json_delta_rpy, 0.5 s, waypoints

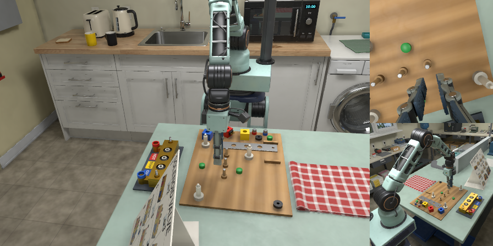R 596 18 99, 1 0 -100, 100 2 1, 22. Base. Camera 1386 148 709, -82 -25 -51, -26 96 -5

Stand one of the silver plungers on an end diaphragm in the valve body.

{"arm": {"position": {"x": -2.7, "y": 17.4, "z": -17.2}, "rotation": {"roll": 0.1, "pitch": 0.3, "yaw": 3.1}}, "base": {"forward": -0.1, "left": -0.1, "turn_left": 0.0}}
